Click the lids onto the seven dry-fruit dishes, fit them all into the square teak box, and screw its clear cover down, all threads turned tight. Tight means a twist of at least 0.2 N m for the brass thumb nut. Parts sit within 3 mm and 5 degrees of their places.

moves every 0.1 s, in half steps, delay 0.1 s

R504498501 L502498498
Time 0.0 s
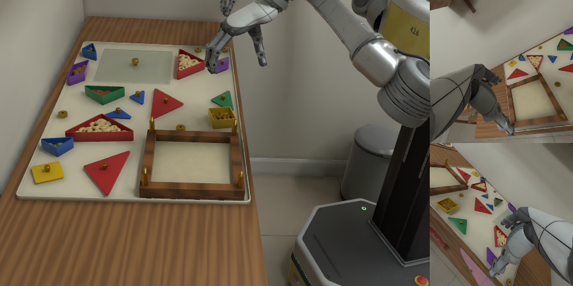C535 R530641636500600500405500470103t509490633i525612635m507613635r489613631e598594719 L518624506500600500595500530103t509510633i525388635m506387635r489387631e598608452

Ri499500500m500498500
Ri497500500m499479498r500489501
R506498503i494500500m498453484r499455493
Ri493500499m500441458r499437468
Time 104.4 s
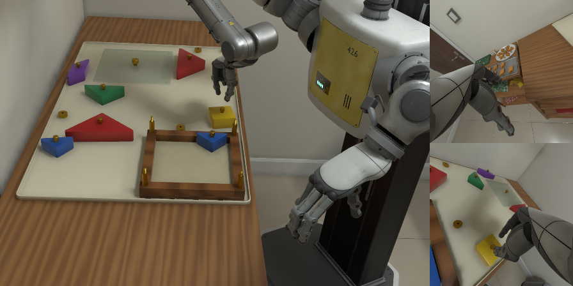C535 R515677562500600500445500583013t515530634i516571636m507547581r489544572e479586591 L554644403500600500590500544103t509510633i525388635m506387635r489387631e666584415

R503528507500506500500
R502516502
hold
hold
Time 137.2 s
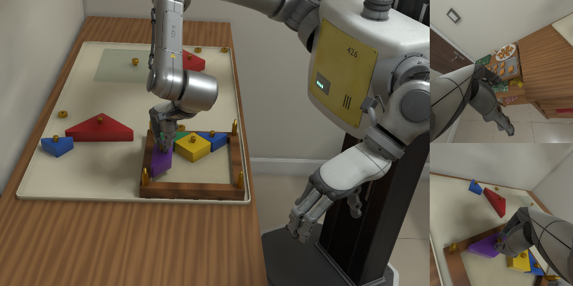C535 R478681501499600501442498581001t516538634i518563636m507548568r489546560e486591554 L554644403500600500590500544103t509510633i525388635m506387635r489387631e666584415

hold
Rt504513496
Rt504513496
Rt504513496
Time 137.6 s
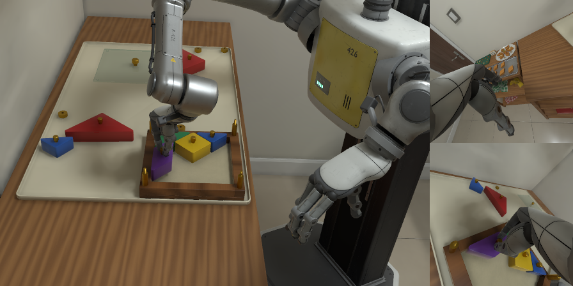C535 R478682501499600501442498581001t516538634i518563636m507548568r489546560e486592553 L554644403500600500590500544103t509510633i525388635m506387635r489387631e666584415

Rt504513496
Rt504513496
Rt504513496
Rt504513496
Rt504513496
Rt504513496
Rt504513496
R502502502t504513496
R504508503498498500500t504513496
R502514502498498498500t504513496
R501514504t504513496
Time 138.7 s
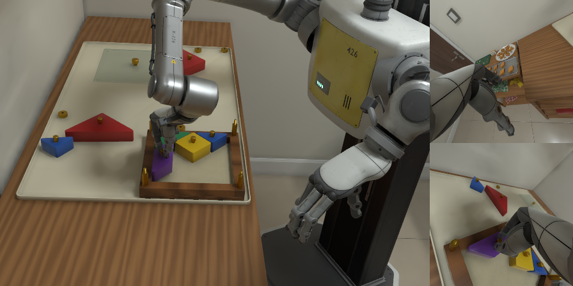C535 R478684500499600501441499581001t516538634i518563636m507548568r489546560e485592553 L554644403500600500590500544103t509510633i525388635m506387635r489387631e666584415

R501510504t502507498i501493498
R502502502t500499500i500499500
R502496502i500501500
R502494502
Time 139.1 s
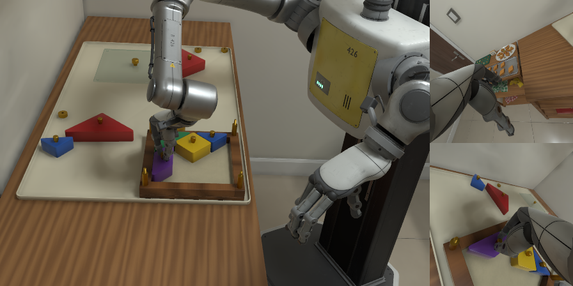C535 R478686501500600501441499581003t516537635i517564636m507548568r489546560e485594553 L554644403500600500590500544103t509510633i525388635m506387635r489387631e666584415

R500494502t500500499i500501500
R500494502t500499500i500501500
R502494502t499495500i499505500m500500501r500500501
Rt499492500i499507499m500500502r500498505
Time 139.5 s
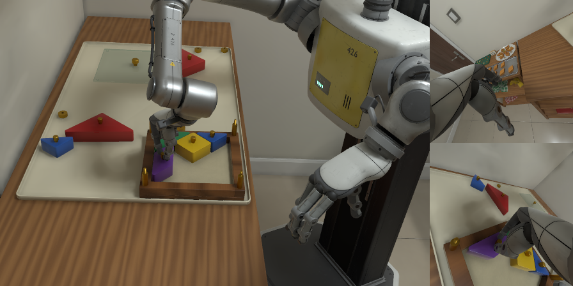C535 R478685500500600501441499581005t516536634i517565636m507548568r489546560e485594553 L554644403500600500590500544103t509510633i525388635m506387635r489387631e666584415

Rt499492500i499508500m500499507r500497507
Ri499506500m500499505r500497507
Rm500499508r500499506
Rm500500506r500500504
